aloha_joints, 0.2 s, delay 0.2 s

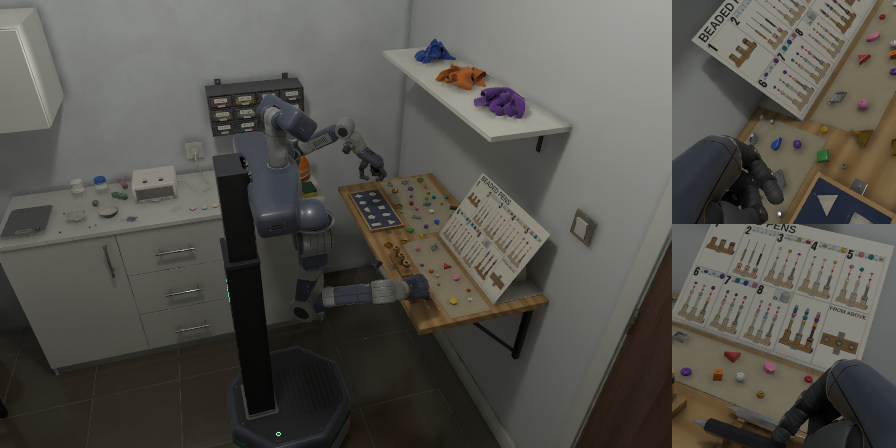R joints 88 -6 -49 121 50 -85 -26, 420 -227 919, 28 47 -84, 94 2 33, 0, tips 15 35 124, 16 56 125, 6 44 66, -10 40 59, -21 40 53. L joints 73 77 -61 112 84 -84 4, 441 260 1064, 0 0 -100, -87 50 0, 13, tips 17 -27 107, 17 -67 108, 6 -43 74, -10 -40 66, -21 -39 59. Torso joints 573. Base. Camera -193 -1367 2062, 24 79 -57, 96 -29 0
[1.271, 1.340, -1.073, 1.951, 1.472, -1.465, 0.075, 0.13, 0.017, -0.027, 0.107, 0.017, -0.067, 0.108, 0.006, -0.043, 0.074, -0.010, -0.040, 0.066, -0.021, -0.039, 0.059, 1.538, -0.102, -0.856, 2.108, 0.870, -1.482, -0.458, 0.00, 0.015, 0.035, 0.124, 0.016, 0.056, 0.125, 0.006, 0.044, 0.066, -0.010, 0.040, 0.059, -0.021, 0.040, 0.053, 0.573, 0.000, 0.000, 0.000]

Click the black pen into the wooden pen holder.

[1.271, 1.340, -1.073, 1.951, 1.472, -1.466, 0.075, 0.13, 0.017, -0.027, 0.107, 0.017, -0.067, 0.108, 0.006, -0.043, 0.075, -0.010, -0.040, 0.066, -0.021, -0.039, 0.060, 1.457, -0.078, -0.907, 2.208, 0.815, -1.449, -0.578, 0.00, 0.017, 0.049, 0.119, 0.018, 0.042, 0.120, 0.006, 0.045, 0.063, -0.010, 0.041, 0.057, -0.021, 0.041, 0.052, 0.573, 0.000, 0.000, 0.000]
